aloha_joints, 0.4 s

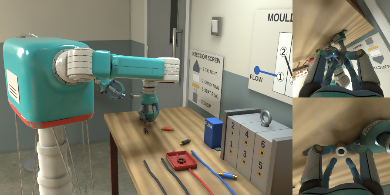R joints 80 31 -84 89 84 -77 79, 457 -81 39, 0 -1 -100, 100 -9 0, 39, tips 0 -27 122, 25 0 122, 0 26 122, -26 0 122. L joints 30 54 -43 134 -142 52 136, 416 117 118, 54 -62 -57, 60 76 -26, 15, tips 0 14 120, 14 0 120, 0 -15 121, -14 0 121. Torso joints 452. Base. Camera -332 -1177 520, 55 79 -27, 82 -57 0
[0.517, 0.936, -0.758, 2.338, -2.485, 0.899, 2.366, 0.12, 0.000, 0.014, 0.120, 0.014, 0.000, 0.120, 0.000, -0.015, 0.121, -0.014, 0.000, 0.121, 1.396, 0.547, -1.466, 1.545, 1.463, -1.340, 1.373, 0.31, 0.000, -0.027, 0.122, 0.025, 0.000, 0.122, 0.000, 0.026, 0.122, -0.026, 0.000, 0.122, 0.452, 0.000, 0.000, 0.000]

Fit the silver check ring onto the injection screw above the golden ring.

[0.517, 0.937, -0.758, 2.338, -2.486, 0.900, 2.366, 0.00, 0.000, -0.001, 0.111, -0.005, 0.007, 0.108, 0.002, 0.003, 0.111, 0.005, 0.007, 0.109, 1.363, 0.528, -1.483, 1.519, 1.430, -1.313, 1.367, 0.34, 0.000, -0.028, 0.124, 0.028, 0.000, 0.123, 0.000, 0.028, 0.123, -0.028, 0.000, 0.123, 0.452, 0.000, 0.000, 0.000]
